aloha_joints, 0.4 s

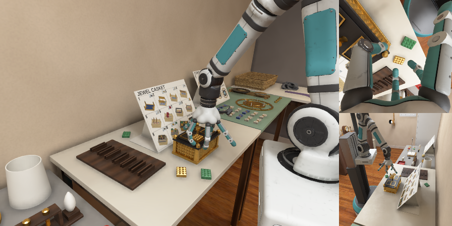R joints 32 8 135 0 37 -109, 369 -195 125, 0 -1 -100, 23 97 0, 67, tips 0 -42 147, 109 -35 133, 24 33 147, -24 34 147, -109 -35 133. Torso joints 665. Base. Camera 221 559 518, 35 -87 -35, -92 -38 5
[0.562, 0.143, 2.351, -0.004, 0.642, -1.894, 0.42, 0.000, -0.042, 0.147, 0.109, -0.035, 0.133, 0.024, 0.033, 0.147, -0.024, 0.034, 0.147, -0.109, -0.035, 0.133, 0.665, 0.000, 0.000, 0.000]

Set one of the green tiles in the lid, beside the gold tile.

[0.499, 0.209, 2.490, -0.009, 0.443, -2.034, 0.43, 0.000, -0.042, 0.147, 0.112, -0.037, 0.129, 0.024, 0.033, 0.147, -0.025, 0.034, 0.147, -0.114, -0.037, 0.128, 0.665, 0.000, 0.000, 0.000]
